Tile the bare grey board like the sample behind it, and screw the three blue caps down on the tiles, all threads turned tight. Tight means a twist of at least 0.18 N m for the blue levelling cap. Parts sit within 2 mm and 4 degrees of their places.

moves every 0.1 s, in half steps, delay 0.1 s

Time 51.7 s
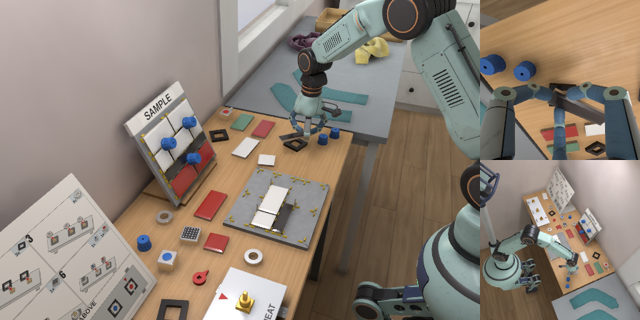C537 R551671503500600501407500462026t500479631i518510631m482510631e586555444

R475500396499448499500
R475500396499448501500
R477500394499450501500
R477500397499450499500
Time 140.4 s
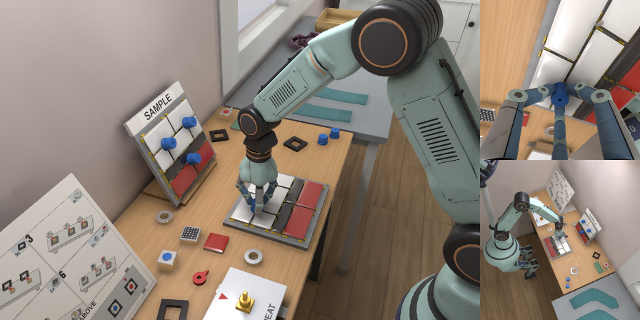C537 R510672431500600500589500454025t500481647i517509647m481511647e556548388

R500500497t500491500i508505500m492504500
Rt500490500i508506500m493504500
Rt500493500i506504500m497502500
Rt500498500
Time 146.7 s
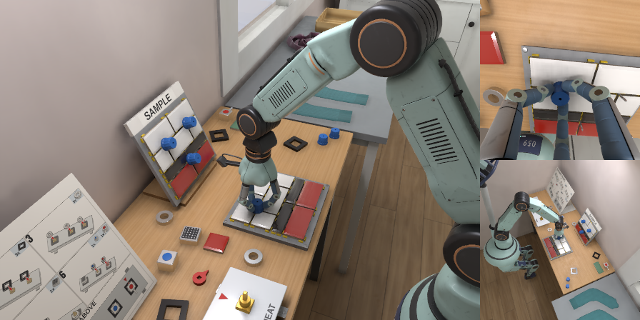C537 R509672430500600500574500567025t500480646i520501645m486515646e555548388

Rt500492499i506508500m491502500
Rt500491500i507509501m491501501
Rt500494500i504510501m493499500
Ri501507501m497499500
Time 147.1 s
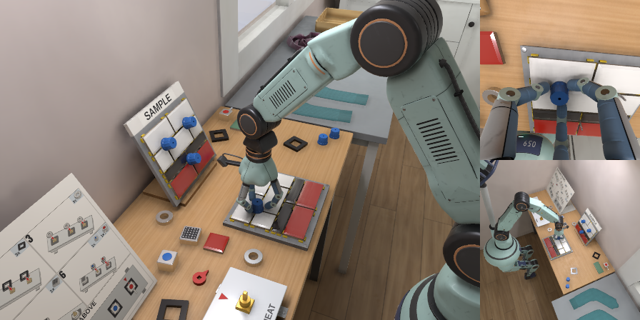C537 R510672431500600500574500567040t500472646i526508646m478516646e556548388

Rm498499500
hold
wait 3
R500502500i500501500
hold
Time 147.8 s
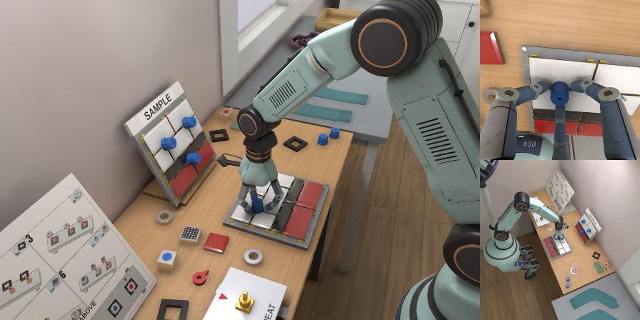C537 R510672431500600500574500567042t500471646i525514646m475515646e556548388

hold
hold
R500492500
R500484500
R500472500
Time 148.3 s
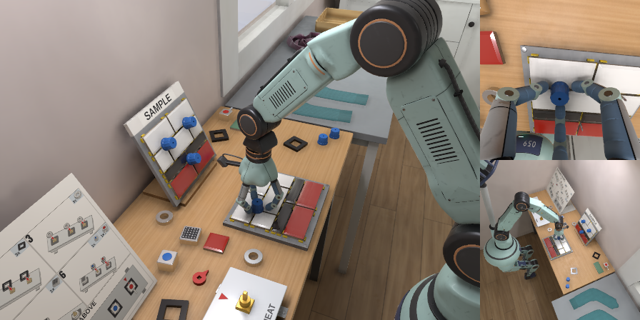C537 R510672431500600500574500567043t500471646i525515646m475515646e556548388

R501464501
R506470508500494500500t500504499i495497498m505497498
R512482517500486500500t500503500i498499500m502498500
R525492535500470500500t500505499i493496498m506496498
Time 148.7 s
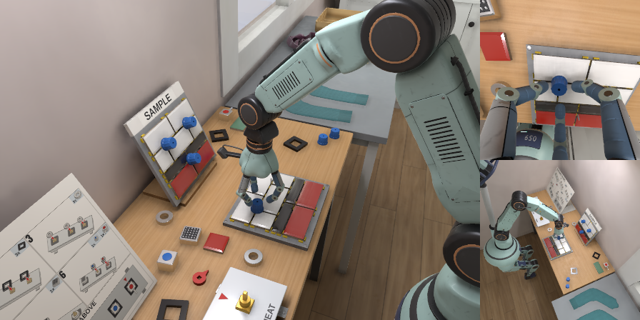C537 R510665431500600500573500569041t500471646i525514646m476515646e559545386

R538498556500452500500t500500501i500500501m499500501
R549500573500436500500t500504499i494497498m505497498
R555500584500428500500t500499501i502501502m498501502
R558500587500422500500i502501501m498501501
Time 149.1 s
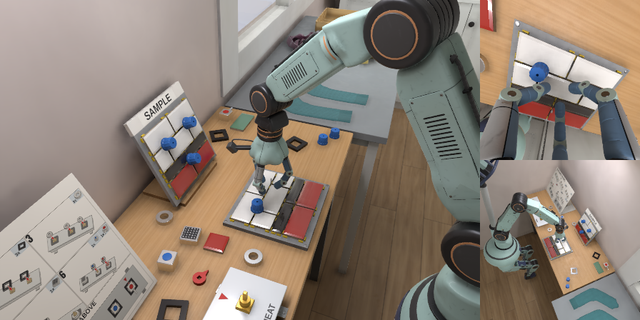C537 R518664443500600500546500589033t500475646i521512645m479512645e561546390

R560500588501422501500
R560500588501422501500
R560500588500422500500t500499500
R558502587501422499500
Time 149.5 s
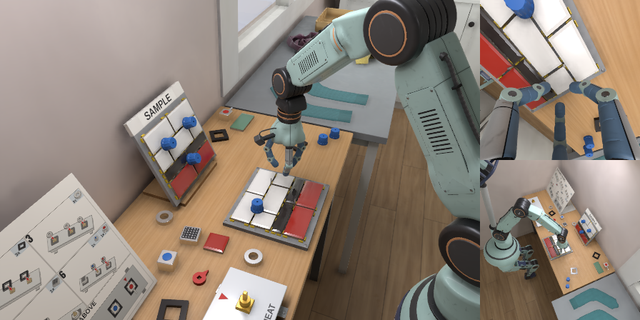C537 R531664462499600500489500599036t500474647i522513646m477513646e564549400

R560502588503420500500
R561500589501420501500
R560498588501422501500
R560500588503420500500
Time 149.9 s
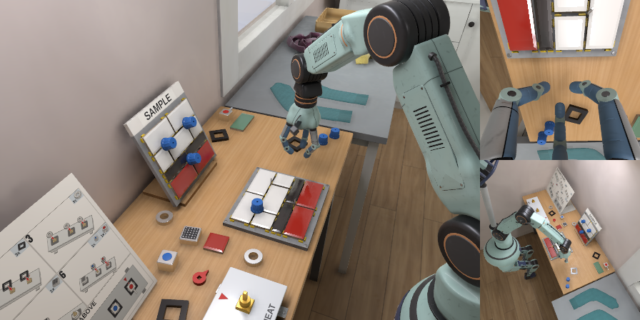C537 R545664481500600499436500577037t500473647i523513646m477513646e568555411

R558500587503422500500
R558500587501422499500
R557502585500426500500
R548506571501438501500
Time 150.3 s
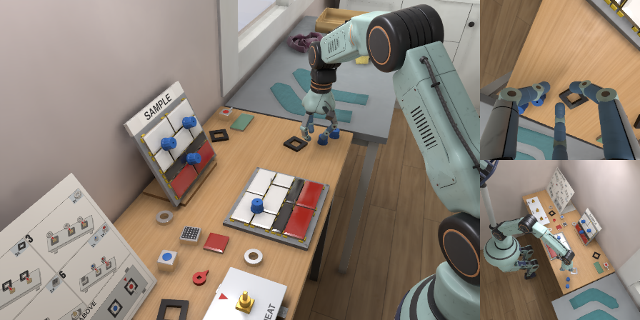C537 R558664500500600500404500527037t500473647i523513646m477513646e574564423

R536510554503450500500
R522520532503470500500
R512530517501484499500
R504526507
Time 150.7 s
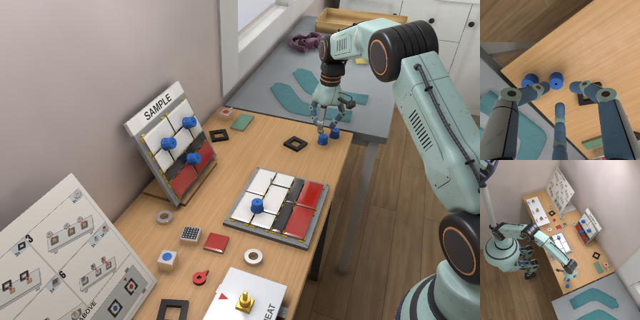C537 R566667512500600500400500490037t500473647i523513646m477513646e578573432

R499516501
R499508499
hold
hold
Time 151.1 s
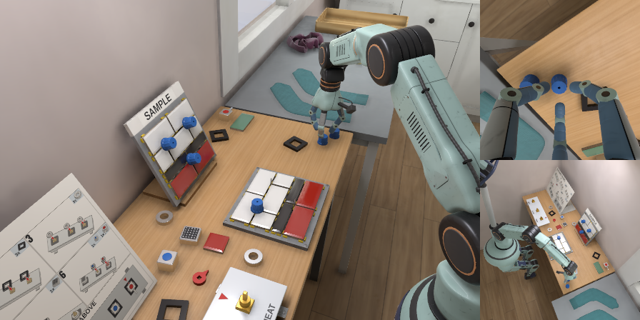C537 R567671513500600500401500488037t500473647i523513646m477513646e578575433

R500500500
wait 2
R504508499
R506518497
R504524499
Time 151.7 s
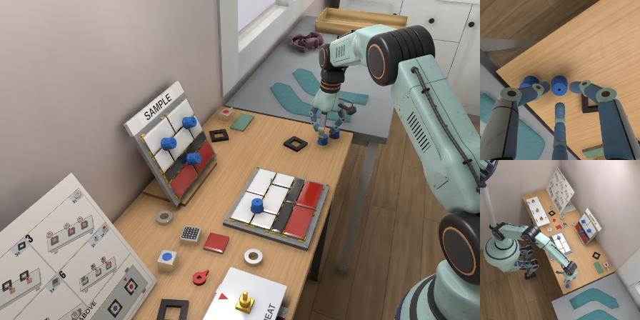C537 R567672513501600500401501488037t500473647i523513646m477513646e578575433

R501524501
R500518500
R500510500
R500504500
